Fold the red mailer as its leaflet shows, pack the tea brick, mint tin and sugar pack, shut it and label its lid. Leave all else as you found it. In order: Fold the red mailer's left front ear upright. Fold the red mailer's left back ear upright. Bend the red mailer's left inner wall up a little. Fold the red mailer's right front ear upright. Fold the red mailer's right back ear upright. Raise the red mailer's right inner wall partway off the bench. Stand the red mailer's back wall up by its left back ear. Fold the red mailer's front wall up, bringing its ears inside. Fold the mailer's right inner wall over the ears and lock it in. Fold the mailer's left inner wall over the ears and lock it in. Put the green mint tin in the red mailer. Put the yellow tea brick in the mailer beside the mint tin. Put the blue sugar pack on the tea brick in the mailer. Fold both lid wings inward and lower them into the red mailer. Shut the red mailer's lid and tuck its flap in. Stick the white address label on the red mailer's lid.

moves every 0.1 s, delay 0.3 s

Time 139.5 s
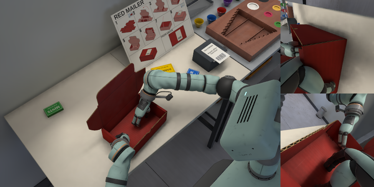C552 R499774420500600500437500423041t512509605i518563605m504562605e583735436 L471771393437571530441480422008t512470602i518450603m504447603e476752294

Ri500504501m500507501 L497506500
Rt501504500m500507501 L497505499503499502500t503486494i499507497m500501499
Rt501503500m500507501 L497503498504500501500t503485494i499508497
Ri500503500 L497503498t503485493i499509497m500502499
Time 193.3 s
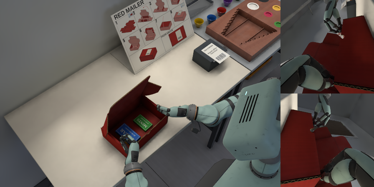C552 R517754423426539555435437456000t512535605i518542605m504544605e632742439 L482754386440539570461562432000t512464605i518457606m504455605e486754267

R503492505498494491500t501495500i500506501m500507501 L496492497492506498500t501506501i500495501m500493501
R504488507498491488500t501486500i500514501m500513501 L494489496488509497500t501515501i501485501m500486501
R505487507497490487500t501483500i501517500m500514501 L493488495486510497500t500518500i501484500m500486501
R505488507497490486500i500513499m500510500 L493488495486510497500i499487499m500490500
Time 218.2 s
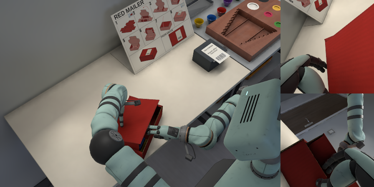C552 R510759396438573530426434508024t513521604i518558605m503557605e607749434 L477758414508594467522466409077t511509603i518418605m503418605e478677340

R510498498m501509501 L502507499505500501500t512476501
R518498499e514497504 L501507497506500501500
R517505505e517494507 L501507496507500502500t510479501
R512512511m500504501 L502505497507501502500t506485500
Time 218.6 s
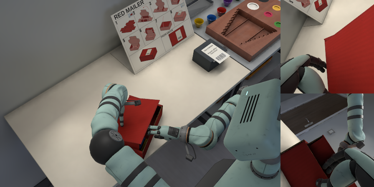C552 R511759396438573530426434508024t513521604i518558605m503557605e607749434 L478757414508594468522467408074t512505604i518418605m503418605e479677340

R507509508m499495499 L501503497506502501500t502490500
Rm499493499 L500504497506501501500t501493500
Lt500496501
L500500499498500500500t498498501
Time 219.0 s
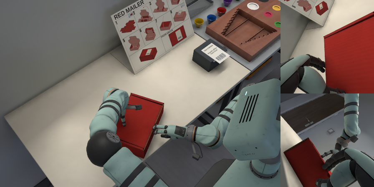C552 R517762399438573530426434507027t513521604i518558605m504565606e614748437 L478758414505597475520474406063t520493605i518418605m503418605e477675338

Lt497500501i500501500
L500500500501500500500t496502500
Lt494504500
Lt493504499
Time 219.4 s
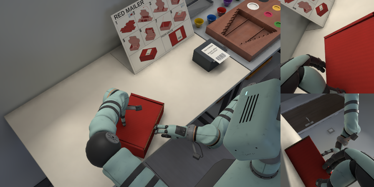C552 R517763399438573530425434507024t513521604i518558605m503558605e615747437 L478758414505597474520474406062t520493606i518418605m503418605e477675338

L500499498t493505499
Lt494505499
L499500498502501500500t497505499
R500498498 L498503497506502501500t500504499
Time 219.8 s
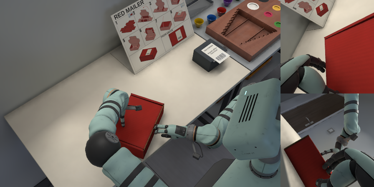C552 R517763399438573530426434507024t513521604i518558605m503558605e615747437 L478758414505597476520475405066t515497606i517419605m503418605e477674337

R499498497 L499504496508502502500
L499503496507502501500t502500500
L499504497504502500500t502497501
Lt502496501
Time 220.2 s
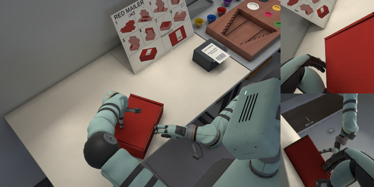C552 R517762399438573530426434507024t513521604i518558605m503558605e615748437 L477759414503598481518481404074t511505604i518419605m503418605e476674336

hold
L499504498502500500500t502493502
Lt502492502
Lt503491502
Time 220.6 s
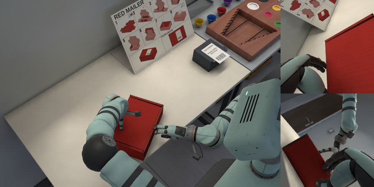C552 R517762399438573530426434507024t513521604i518558605m503558605e615748437 L477759413503599484516484403076t512508603i518419605m503418605e475674334

Lt503491502
Lt503490502
R499499499 Lt503489502
hold
R499499500 Lt503488502
Lt503487502
hold
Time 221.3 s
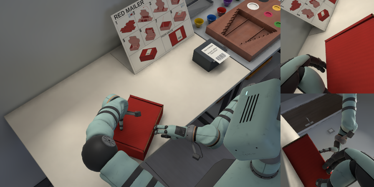C552 R517762398438573530426434507024t513521604i518558605m503558605e615748436 L477759413503599484516484403076t512507604i518419605m503418605e475673334

R501499499 L499503499t503486502
R513497498499500503500 L499492497501495500500
R524496497498499506500 L499480495500491500500t503486502
R520496497499499505500e530509489 L501480496500493500500t502493501
Re527524474 Lt499505499
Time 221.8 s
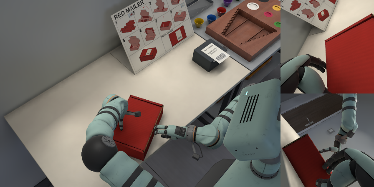C552 R518762398438572530426433507024t513521604i518558605m503558605e615748436 L477758413503599484517484403072t513504604i518419605m503418605e475673334

Re523530464 Lt498509499
Re520530460 Lt498509499
Re518528456
Re514526453
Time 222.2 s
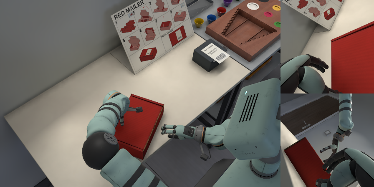C552 R524761398434570528429430508024t513521604i518558605m503558605e627753431 L477753412504599484525483405064t515495606i518419605m503418605e476668333

Re511523451
R505497509500500503500e514513465 L505492497t500497500i500506500m500505500
R512494529498500508500e525495493 L511480492501500500500t500491500i500511500m500511500
R517492544497499511500 L518477489502504500500t500490500i500513500m500512500
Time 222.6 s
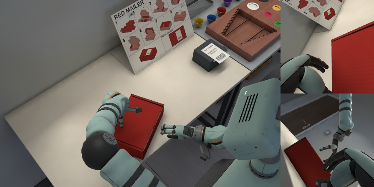C552 R524762398434570528429430508024t513521604i518558605m503558605e636765412 L477753412505599484525483405071t513502605i518419605m503418605e476668333

R518490548498499512500 L524485490503511500500t499491499i500512500m500512500
R519491548498500512500 L526495491504516499500t499491499i500511500m500512500e496497491
R521492547498501511500 L526498491505518499500t500490500i500505500m500505500e495501493
R525494544499503509500 L526498490505518500500t500496500i500504500m500505500
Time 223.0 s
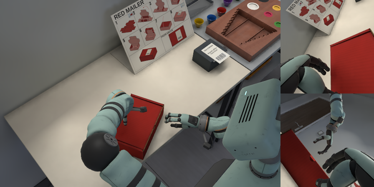C552 R529759412426562525438422510024t513521604i518558605m503558605e646765407 L483746409503599486520486403052t513494605i518430605m503429605e477662330

R531496539500505507500 L526498490505518500500t500497500i500502500m500503500
R535497536500507505500 L526499490505518499500t500497500
R538498533501509503500 L527500490505518499500i500502500m500501500
R540499531501511502500 L523510491504515500500t500499500i500501500m500501500
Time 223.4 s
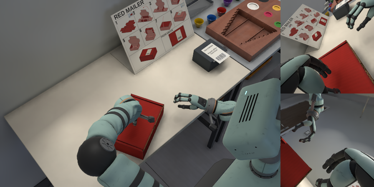C552 R538756433418551525450414513024t513521604i518558605m503558605e656760405 L494745406500600493493493400035t513486605i517438605m503437605e476660326

R540499531501511502500 L516528494503511500500t500497500i500502500m500501500
R540500531501510501500 L509533496502507499500t500499500i500499500
R540500531501510501500 L504520498t500499500i500499500
R540500530501511501500 L501508498
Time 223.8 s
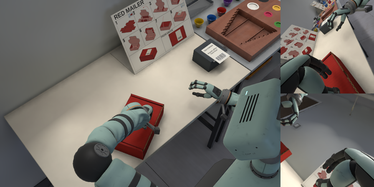C552 R556755449420548536456412519024t513521604i518558605m503558605e664758396 L505749403499600500469500405031t513483605i517440605m503439605e473664324

R540500530501511502500 L501504498m500499500
R540500530501511502500 L500505498
R539500531500511501500
R538500532500510501500 L499499499501500499500m501499500
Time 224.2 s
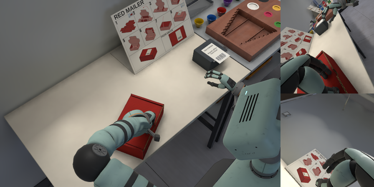C552 R574756464425546548461411523024t513521604i518558605m503558605e669756390 L507757402500600501465501406030t512482604i517439605m503440605e471671327

R539500532501510501500e496504500 L498486498503501499500
R532501531501510501500 L489477494505502498500t502500500
R518503527501510501500 L473477486507503497500t501500500
R505503520501508501500 L461483480508503496500
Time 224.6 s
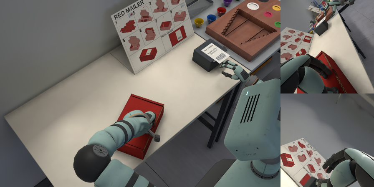C552 R591756479432544558466410528024t513521604i518558605m503558605e670756388 L507756402501600502465502406030t512482604i517439605m503439605e471671327

R499502509 L455489478508503496500
L455493479507503497500
L462495482506503498500
L475496488504503498500
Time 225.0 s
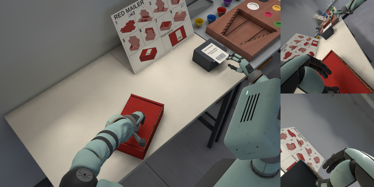C552 R599757491438542567471409531024t513521604i518558605m503558605e666759390 L494748397505599512462513409030t513482604i517439605m504439605e465672311

L490498494
hold
L501499500
hold
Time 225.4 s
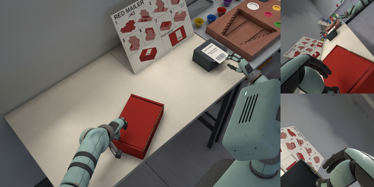C552 R598757491439542567471409531024t513521604i518558605m503558605e665759391 L480746390509598519459521412030t513482604i517439605m504439605e459686293

hold
R496498504
R492498509
R490499511
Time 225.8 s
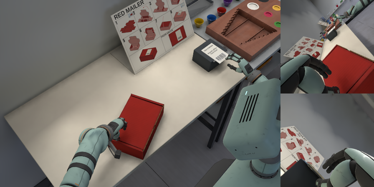C552 R598758491439542567471409531024t513521604i518558605m503558605e665759391 L480746390509598519458521412030t513482604i517439605m504439605e459687292

R490499511499501500500
R495498506
R499498500500500500500
hold
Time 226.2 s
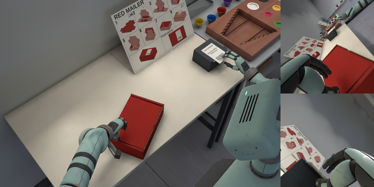C552 R595758495439542567471409531024t513521604i518558605m503558605e663760394 L480746390509598519458521412030t513482604i517439605m504439605e459687293

Rt500502500i500498500m500497500
Rt500504500i500496500m500495500
R500498500i500496500m500495500
Rt500504500i500496500m500494500
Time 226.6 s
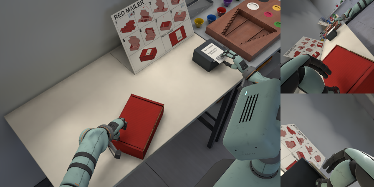C552 R594758496439543567472409532024t513521604i518558605m503558605e662760396 L480746390509598519458521412030t513482604i517439605m504439605e459687293

Rt499504500i500496500m500494500
Ri500496500m500494500
Rt500504500i500495500m500494500
Rt500504500i500495500m500494500
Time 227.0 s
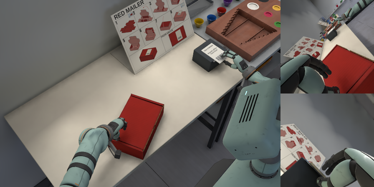C552 R594758496439543567471410532015t513526604i518553605m503552606e662760396 L480746390509598519458521412030t513482604i517439605m504439605e459687293

Rt500504500i500495500m500494500
Rt500504500i500495500
R500498499t500504500i500495500m500499499
R500492499t500504499i500498499m501497498
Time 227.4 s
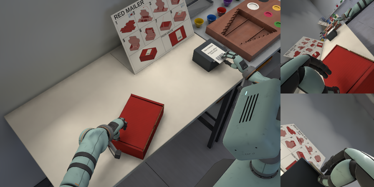C552 R594758496439543567472410532004t513530604i518548605m503545606e662760396 L480746390509598519458521412030t513482604i517439605m504439605e459687293

R500485500t501511496i499494497m501494497
R499481500t502517492i499490495m501492496
R499478500t502518492i499490495m500492496
R498473501t502518492i499490495m500491496
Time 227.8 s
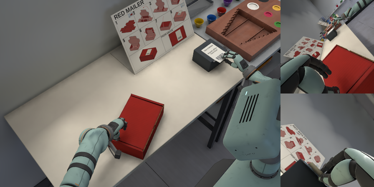C552 R594756496439543567471410532000t513532605i518544605m503544606e662759397 L480746390509598519458521412030t513482604i517439605m504439605e459687293

R498470502
R499467501
R500466499i500489495m502494497
R502469497
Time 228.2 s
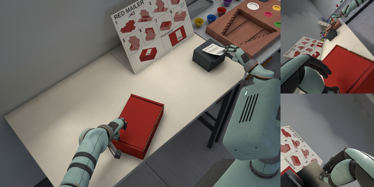C552 R593746497439543567471410532000t513534603i517543604m502541605e666755400 L480746390509598519458521412030t513482604i517439605m504439605e459687293

R503473496
R502484496
hold
R501498499
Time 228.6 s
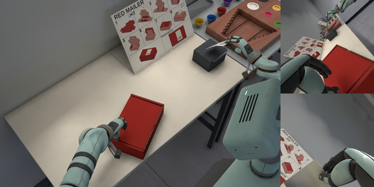C552 R593733497439543567471410532000t513534603i517543604m503541605e672747405 L480746390509598519458521412030t513482604i517439605m504439605e459687293

hold
hold
hold
hold
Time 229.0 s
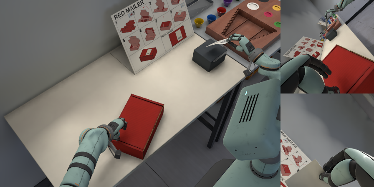C552 R593730496439543567471410532000t513534604i518543604m503541605e674744405 L480746390509598519458521412030t513482604i517439605m504439605e459687293

hold
hold
R488498487501498500500
R474498476502496500500
R466498470502495501500
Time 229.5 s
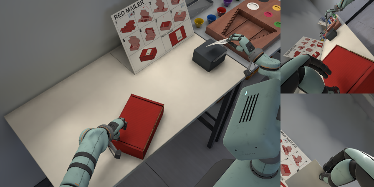C552 R594730496439543567472410532000t513534604i518543604m503541605e674744405 L480746390509598519458521412030t513482604i517439605m504439605e459687293

R463498467502494501500
R462499465502493500500
R462499465502493500500
R462499466501494501500
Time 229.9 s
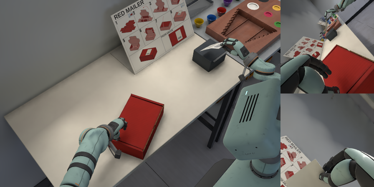C552 R584730488436541565471409528000t513534604i518543604m503541605e671748404 L480746390509598519458521412030t513482604i517439605m504439605e459687293

R462499466502494501500
R462499466502493500500e483511506
R462499466502493500500e482509508
R462499466502493501500
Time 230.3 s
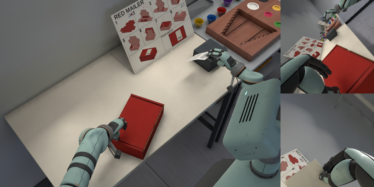C552 R567730472430539560469408524000t513534604i518543604m503541605e665754404 L480746390509598519458521412030t513482604i517439605m504439605e459687293

R462499466501493501500t500517492i499490495
R462499466501493500500
R462500466502493500500
R462500466502493500500
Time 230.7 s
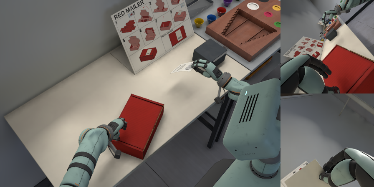C552 R550730457424536554468407517000t513534604i518543604m503541605e656760405 L480746390509598519458521412030t513482604i517439605m504439605e459687293

R462500466502493500500
R462500466502493500500e467509504
R462500466502493501500e466508503
R462500467501493501500e465507500
